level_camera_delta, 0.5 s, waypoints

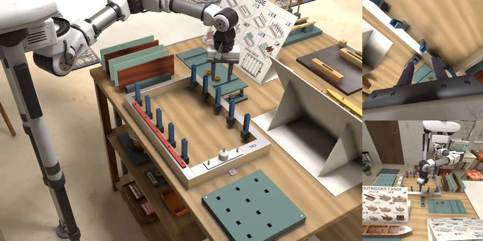R 141 843 1219, -1 100 0, -100 -1 7, 46. Base. Camera 992, 0 65 76, 100 0 0

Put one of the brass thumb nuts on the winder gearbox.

R505531643500447500506 B500500500
